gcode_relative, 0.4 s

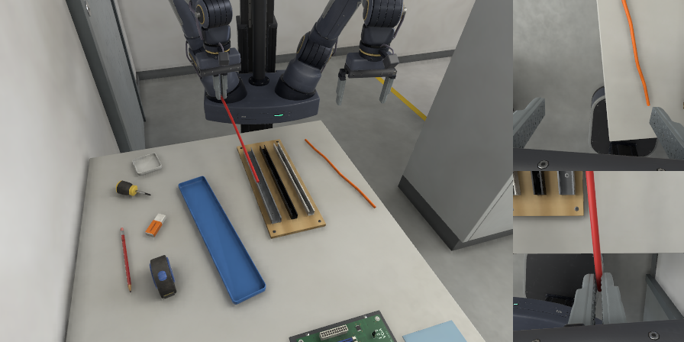R 416 -152 163, 0 0 -100, 27 -96 0, 6. L 511 224 185, 0 0 -100, 0 -100 0, 110. Base. Camera 1268 -126 650, -73 7 -68, 9 100 0

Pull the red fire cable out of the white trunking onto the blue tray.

T1 G91 G1 X88.1 Y-37.1 Z0.0 A0.0 B0.0 C2.7 S0.1
